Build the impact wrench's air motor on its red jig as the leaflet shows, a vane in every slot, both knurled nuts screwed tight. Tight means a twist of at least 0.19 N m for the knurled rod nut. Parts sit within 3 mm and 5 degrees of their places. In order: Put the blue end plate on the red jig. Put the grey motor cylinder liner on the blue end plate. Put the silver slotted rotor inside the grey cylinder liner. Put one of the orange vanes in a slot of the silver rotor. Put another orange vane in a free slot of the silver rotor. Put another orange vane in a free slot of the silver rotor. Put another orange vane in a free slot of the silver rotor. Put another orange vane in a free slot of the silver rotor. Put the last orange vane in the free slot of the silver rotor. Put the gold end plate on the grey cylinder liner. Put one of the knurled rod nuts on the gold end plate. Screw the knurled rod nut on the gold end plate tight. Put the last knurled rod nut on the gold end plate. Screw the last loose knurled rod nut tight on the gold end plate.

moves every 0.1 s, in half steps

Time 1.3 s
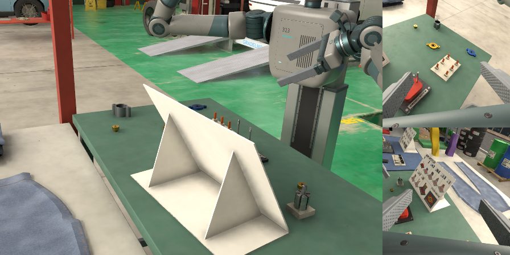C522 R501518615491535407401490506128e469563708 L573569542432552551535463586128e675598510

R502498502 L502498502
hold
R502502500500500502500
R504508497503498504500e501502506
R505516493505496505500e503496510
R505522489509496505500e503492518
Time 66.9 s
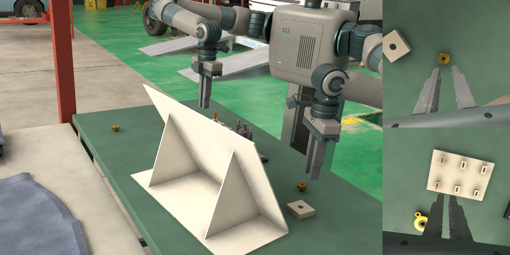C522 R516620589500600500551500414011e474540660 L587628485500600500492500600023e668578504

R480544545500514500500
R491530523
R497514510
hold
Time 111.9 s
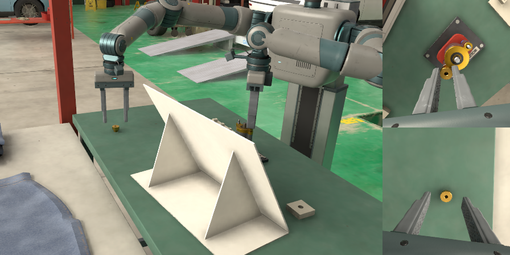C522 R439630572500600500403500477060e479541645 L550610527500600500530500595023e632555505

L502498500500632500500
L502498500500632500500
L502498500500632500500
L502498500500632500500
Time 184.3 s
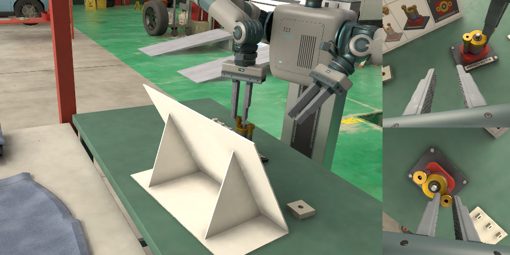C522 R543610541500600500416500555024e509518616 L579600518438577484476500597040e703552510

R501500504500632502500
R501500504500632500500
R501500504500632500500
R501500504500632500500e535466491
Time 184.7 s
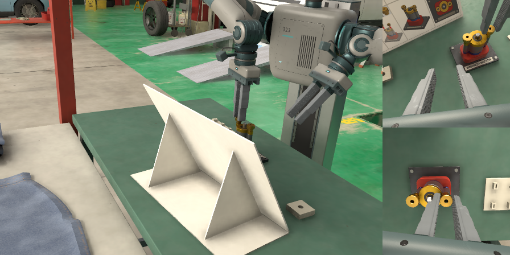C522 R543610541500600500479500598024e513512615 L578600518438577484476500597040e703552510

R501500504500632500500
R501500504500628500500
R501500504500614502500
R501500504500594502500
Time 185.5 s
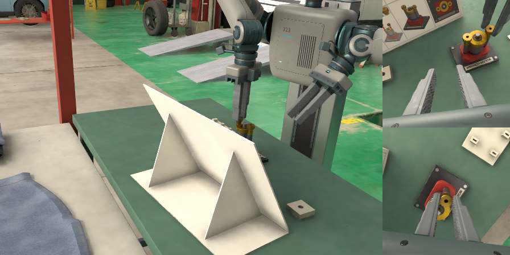C522 R543610541500600500565500576024e522503614 L578600518438577484476500597040e703552510

hold
R501498504500470500515
R501498504500440500507
R500496502500404500500
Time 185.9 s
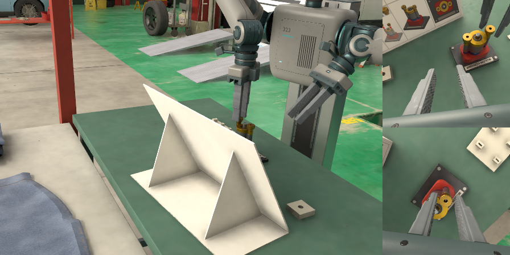C522 R543610541500600500555500584034e520504615 L579600518438577484476500597040e703552510

R498496502500382500500
R500496502500368500500
R500498502500362500500
R500498502500360500500
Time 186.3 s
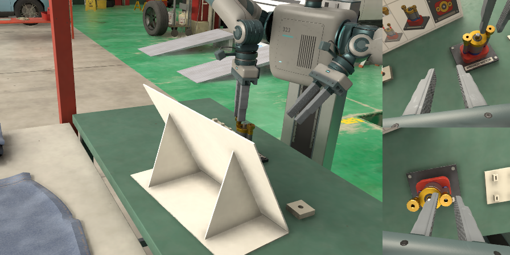C522 R543610541500600500475500597031e514511615 L578600518438577484476500597040e703552510

R498498502500360500500e474540500
R499498504500362500500
R501498504500362500500
R500498502500362500500
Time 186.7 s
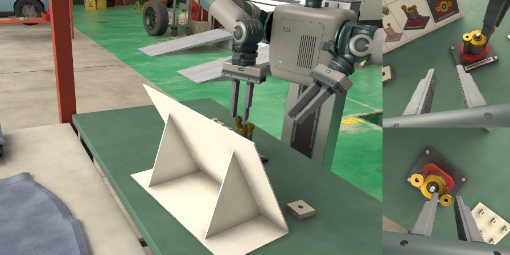C522 R543610541500600500412500548031e509517616 L579600518438577484476500597040e703552510

R500498502500360500500
R500498502500360500500
R501498504500360500500e486534498
R501500504500362500500
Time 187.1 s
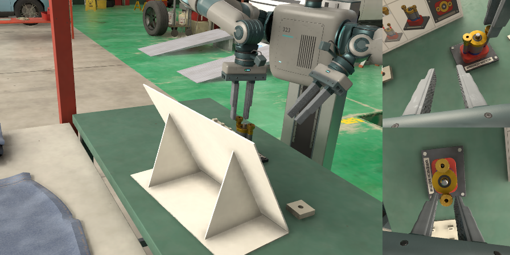C522 R543610541499600500405500468031e506523616 L578600518438577484476500597040e703552510

R501498504500362500500
R500498502500362500500
R500498502500360500500
R500498502500360500500e493530495
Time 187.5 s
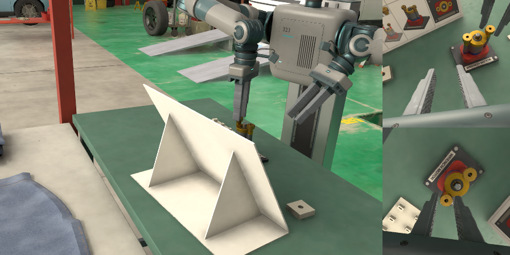C522 R543610541500600500458499409031e504529616 L578600518438577484476500597040e703552510

R501500504500360500500
R501500504500362500500
R501500504500364500500
R498500502500380500500e499520494
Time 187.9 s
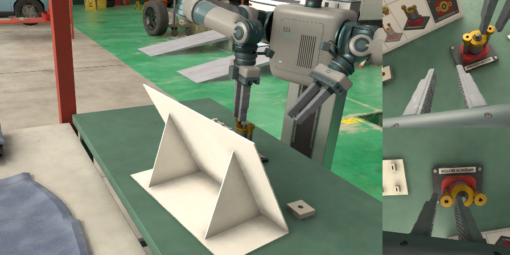C522 R543610541500600499537499407031e502533616 L578600518438577484476500597040e703552510

R498500502500402500500
R501500504500438502500
R501498504500468502500
hold
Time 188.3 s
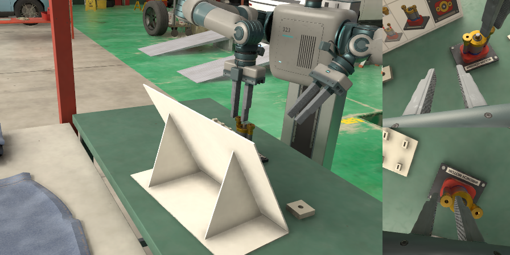C522 R543610541499600500568500426031e502535616 L578600518438577484476500597040e703552510

R500498502500498500500
hold
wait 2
R501498504500526500479
R501498504500556500500
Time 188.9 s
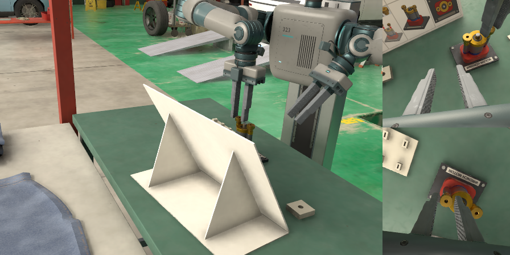C522 R543610541500600500568500426031e502535616 L578600518438577484476500597040e703552510

R500498502500592500500
R501498504498614500500
R500498502498628500500
R498498502498632500500e508480499
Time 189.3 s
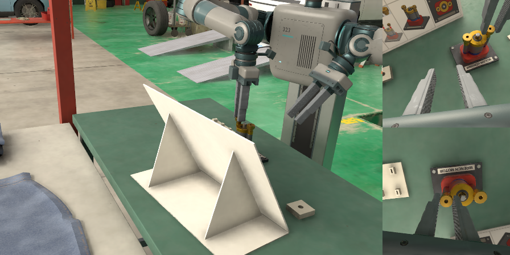C522 R543610541499600500521500402024e503532616 L578600518438577484476500597040e703552510

R498498502500634498500
R499498504498634500500
R499498504498634500500e512474498
R499498504500634500500
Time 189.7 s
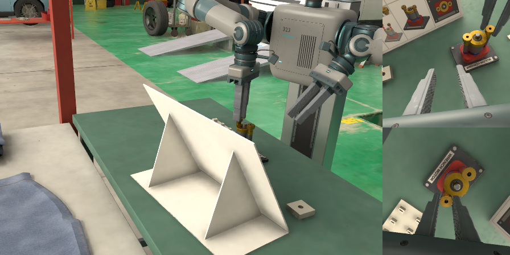C522 R543610541500600500438500422024e504528616 L579600518438577484476500597040e703552510

R499498504500634500500
R499498504500634500500
R499498504500634500500e520468495
R499498504500634502500
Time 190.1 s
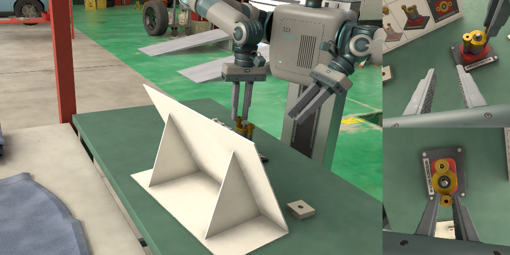C522 R543611541500600500401500489024e506523616 L579600518438577484476500597040e703552510

R499498504500634502500
R499498504500634502500
R499498504500634500500
R499498504500634500500
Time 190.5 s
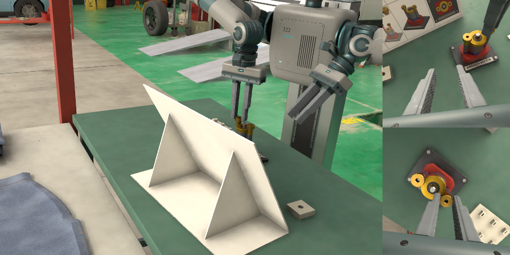C522 R543611541500600500422500563024e509517616 L579600518438577484476500597040e703552510

R499498504500634500500
R499498504500632502500
R499498504500616502500e533468491
R501498504500596502500
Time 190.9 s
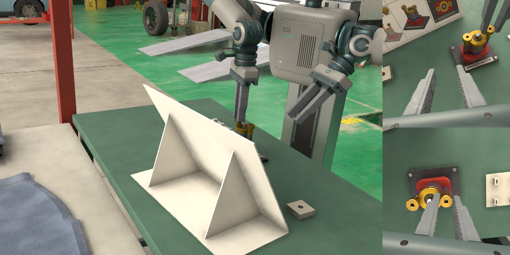C522 R543611541500600500487500599024e513512615 L578600518438577484476500597040e703552510

R501496504500560500500
R501496504500530500500
hold
hold
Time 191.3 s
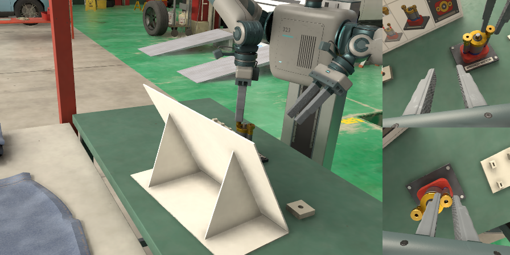C522 R543611541500600500514500599022e516509615 L578600518438577484476500597040e703552510

hold
R501496504500534500500
R501496504500564500500
R501496504500564500500
